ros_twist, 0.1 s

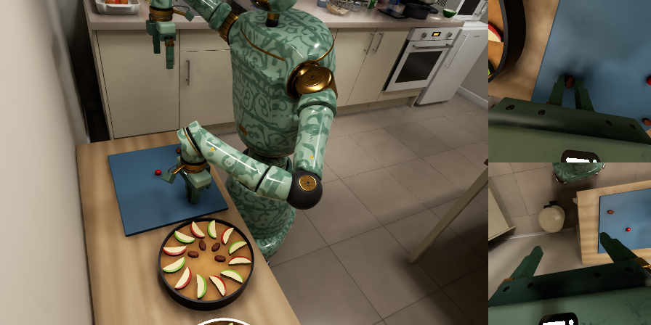R 407 -164 271, 0 0 -100, 0 100 0, 110. L 469 237 28, 0 1 -100, 10 -99 -1, 21. Base. Camera 730 792 704, -46 -60 -65, -85 50 14

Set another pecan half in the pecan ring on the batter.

right_twist: {linear: {x: 0.000, y: 0.000, z: 0.000}, angular: {x: 0.00, y: 0.00, z: 0.00}}
right_gripper: {position: 0.110}
left_twist: {linear: {x: 0.000, y: 0.000, z: 0.000}, angular: {x: 0.00, y: 0.00, z: 0.00}}
left_gripper: {position: 0.018}
cmd_vel: {linear: {x: 0.000, y: 0.000}, angular: {z: 0.00}}
